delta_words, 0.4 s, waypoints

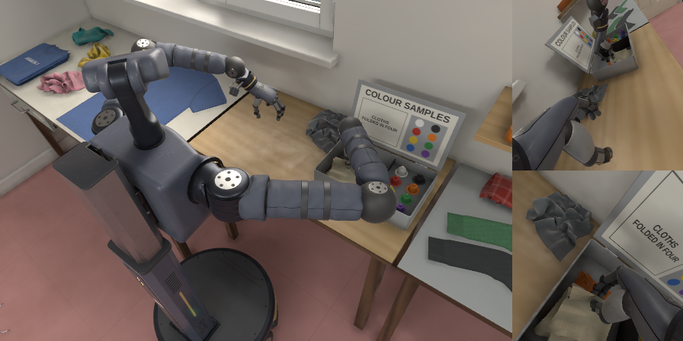R 220 950 837, -16 97 -18, 64 25 73, 1, tips 16 41 122, 24 57 125, 7 57 125, -10 43 56, -22 42 51. L -52 874 1045, 0 100 -1, -98 0 20, 61, tips 15 -9 124, 24 -84 125, 6 -85 125, -10 -40 66, -21 -39 60. Base. Camera 1006, -8 75 66, 99 11 0

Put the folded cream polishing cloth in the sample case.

R left 9 down 1 away 1 cw 1 close 1t501515494i498492497m499491496r500500500l500500500 L right 0 open 1t500500500i500500500m500500500r500500500l500500500 B500500500
